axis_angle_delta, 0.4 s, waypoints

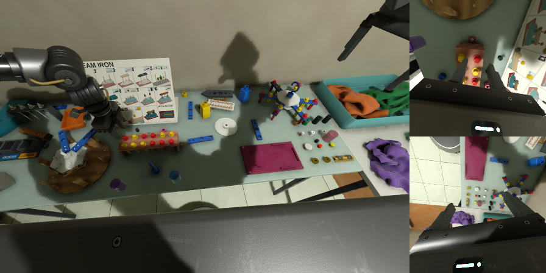R 410 -401 1242, 0 0 -100, 93 37 0, 110. L 491 320 939, 0 0 -100, 100 -9 0, 44. Base. Camera 120 -5 1448, 54 -4 -84, -7 -100 0

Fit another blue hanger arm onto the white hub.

right position: 0.0 0.0 0.0
left position: 0.2 -7.3 -0.1; rotation: 0.00 0.01 -1.00 37.4
base: 0.0 0.0 0.0
